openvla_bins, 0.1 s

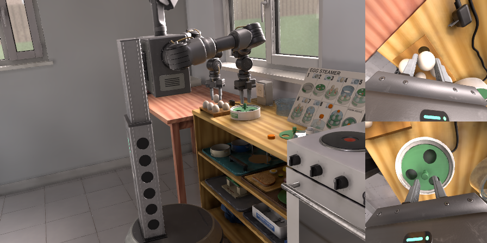R 350 -113 1964, 9 96 27, 92 -18 34, 32. L 212 -146 2219, 10 96 27, 88 4 -48, 42. Base. Camera 557, -9 -96 -27

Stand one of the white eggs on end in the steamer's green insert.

135 128 112 129 133 129 75 136 123 114 127 123 126 93 128 128 128
